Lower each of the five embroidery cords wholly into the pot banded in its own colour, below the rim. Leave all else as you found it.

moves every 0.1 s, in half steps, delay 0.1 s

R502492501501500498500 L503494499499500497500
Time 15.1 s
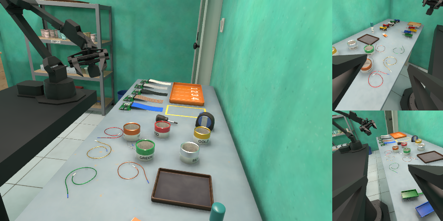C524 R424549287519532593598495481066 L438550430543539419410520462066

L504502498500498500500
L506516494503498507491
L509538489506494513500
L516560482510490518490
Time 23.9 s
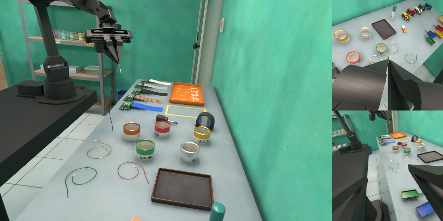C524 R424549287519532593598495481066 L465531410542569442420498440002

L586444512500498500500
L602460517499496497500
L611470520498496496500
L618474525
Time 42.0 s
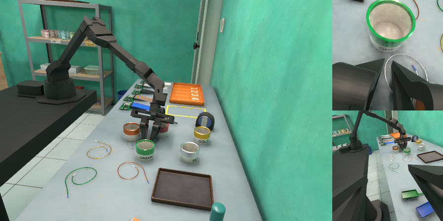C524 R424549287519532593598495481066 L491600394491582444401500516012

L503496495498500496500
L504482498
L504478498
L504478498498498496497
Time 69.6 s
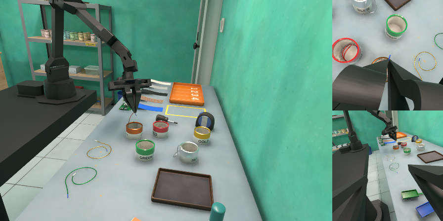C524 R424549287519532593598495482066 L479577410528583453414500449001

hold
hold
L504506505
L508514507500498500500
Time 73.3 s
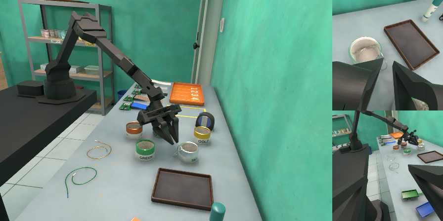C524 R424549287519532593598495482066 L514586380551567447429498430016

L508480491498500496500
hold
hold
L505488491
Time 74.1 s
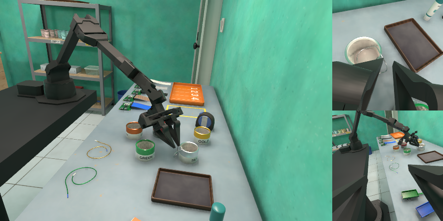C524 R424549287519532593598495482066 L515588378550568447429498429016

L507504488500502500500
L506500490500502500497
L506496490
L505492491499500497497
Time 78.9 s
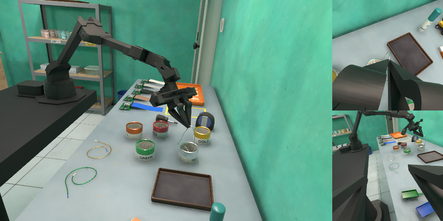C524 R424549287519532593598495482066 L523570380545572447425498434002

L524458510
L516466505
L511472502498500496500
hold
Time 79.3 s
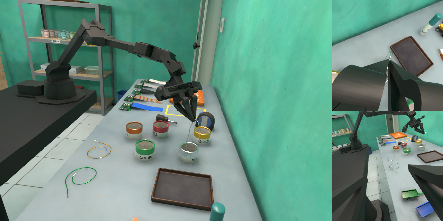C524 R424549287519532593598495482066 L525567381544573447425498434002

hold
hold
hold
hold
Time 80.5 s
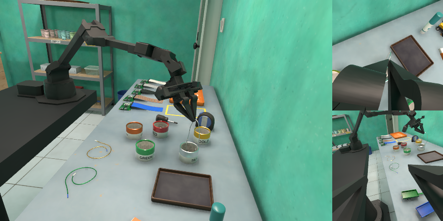C524 R424549287519532593598495482066 L525567381543574448424498435002

L488530521511498509500
L490532517511500509500
L494528510512500507500
L500526504512500507500
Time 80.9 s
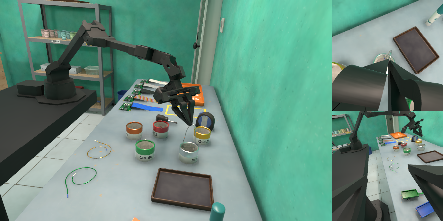C524 R424549287519532593598495482066 L523572384539579452424498434002

L505520496510500506500
L506516490510502506500
L504512489509502505500
L503508490507502504500
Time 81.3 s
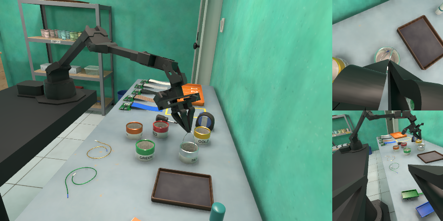C524 R424549287519532593598495482066 L523579385534584458425498434002

hold
L504488493501500498500
hold
hold
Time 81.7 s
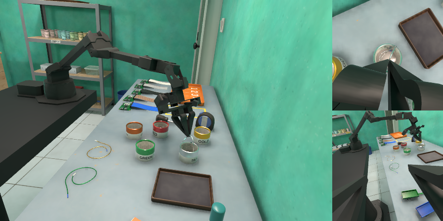C524 R424549287519532593598495482066 L523582384532586461424498435002

L504480493
hold
L509486494
L516492493499500497500
L519500495
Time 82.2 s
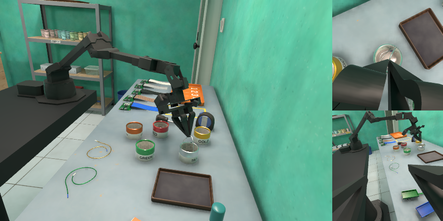C524 R424549287519532593598495482066 L524582384532586461424499435002

L521508496
L521508496
L518508497499498497500
L515506495
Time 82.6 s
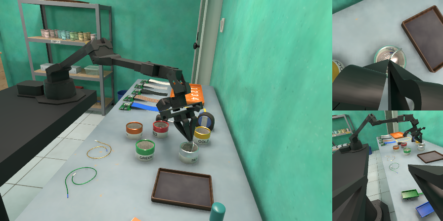C524 R424549287519532593598495482066 L526586383532587461424499435002

L510504495
L508496495498500496500
hold
L506484494
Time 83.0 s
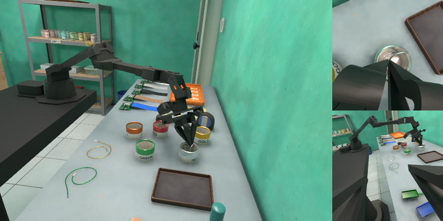C524 R424549287519532593598495482066 L526589383532587462425499434002

hold
hold
hold
L505486491
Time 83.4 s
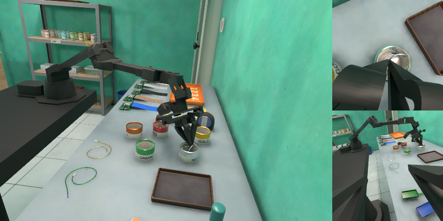C524 R424549287519532593598495482066 L526590383532587462425499434002

L507490488496498495500
L509492485494496494500
L510492480494494494500
L509494477494496494500
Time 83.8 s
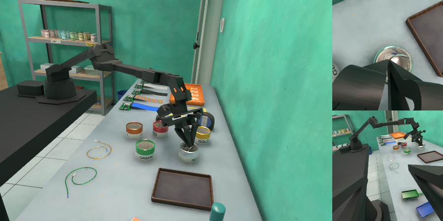C524 R424549287519532593598495482066 L527591383532587462425498433002

L508496475
L508494475
L507494476496500495500
hold
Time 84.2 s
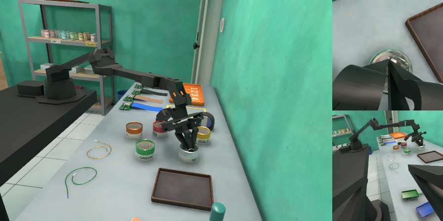C524 R424549287519532593598495482066 L527594380533586461426498432002

hold
hold
hold
L504476493498500496509
hold
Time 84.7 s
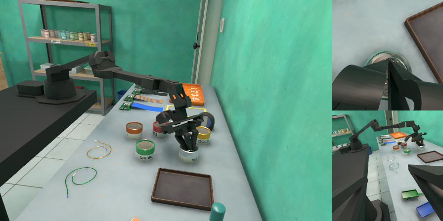C524 R424549287519532593598495482066 L527595379533586461426498432002

hold
hold
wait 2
L505454496495500492500
L504428498495498490500
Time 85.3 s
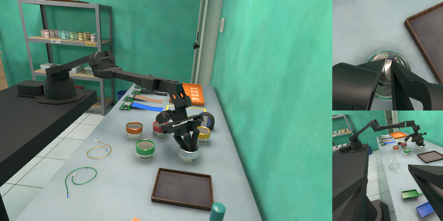C524 R424549287519532593598495482066 L527595379533586461426498432011

L497396505492498486500
L491362511488498481500
L487334513482500475500
L486324515479498473500
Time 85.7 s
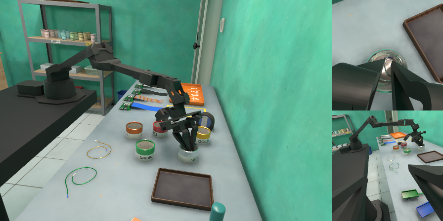C524 R424549287519532593598495482066 L525593381534586461427498432011

L485346517479498476500
L486374515484498481500
L490402508
hold
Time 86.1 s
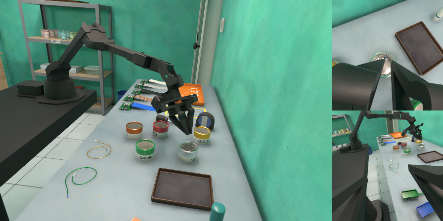C524 R424549287519532593598495482066 L522579383540580456427499432011

hold
hold
L505428499
L504426498491500488500
L496428495491502488500
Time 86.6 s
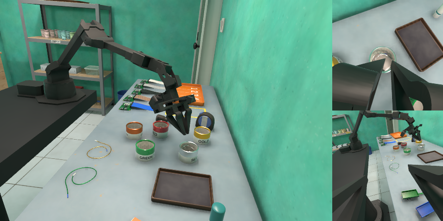C524 R424549287519532593598495482066 L521579383540580456427498432011

L486432489491504488500
L464436478491508488500
L441442467492514486503
L414446453490518485500
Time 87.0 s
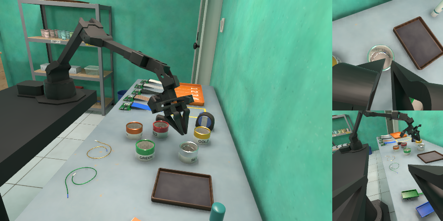C524 R424549287519532593598495482066 L519580383540580454426498433011

L393450445489522484500
L381452442488524486500
L375454443487526487504
L375458448487524487500
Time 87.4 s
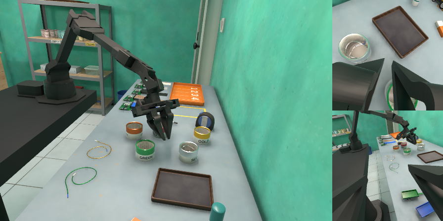C524 R424549287519532593598495482066 L504582377537578449419500441014

L375462448487524487500
L376462446486524489500
L377464445487524490503
L378466443486524492500
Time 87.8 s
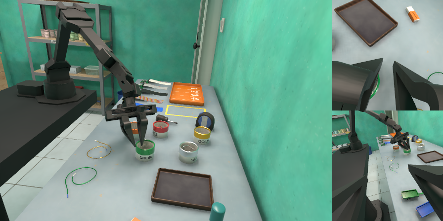C524 R424549287519532593598495482066 L484584369531575442411500454018

L378472443486524492500
L380482444488524493500
L382494448490524494500
L390514457492522498500
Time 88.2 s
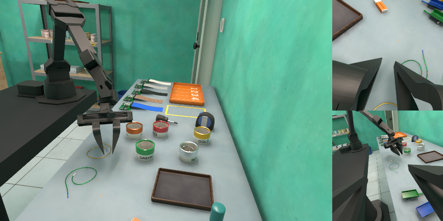C524 R424549287519532593598495482066 L465587362523573436406500467021

L403528467496520500500
L427528477499514502500
L449528483501510503500
L470522491
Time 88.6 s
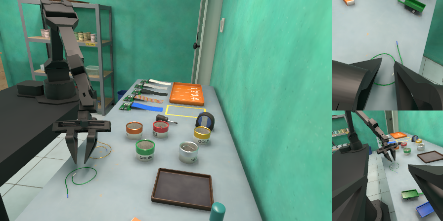C524 R424549287519532593598495482066 L450592356515572432402501479021

hold
hold
hold
L498504492
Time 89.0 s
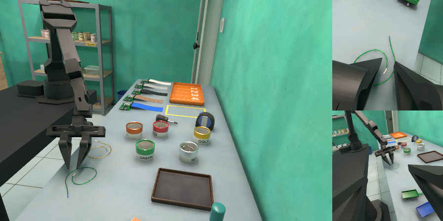C524 R424549287519532593598495482066 L446596355513573433402500481021

L497510486500500500497
L499514483498500499500
L501510479497500498497
L504504481
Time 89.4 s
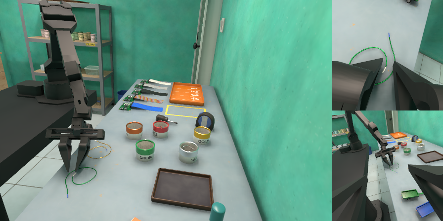C524 R424549287519532593598495482066 L445598355512573433402499481018

L505502484497498498497
L506500487
L504498489497500498497
L506488490
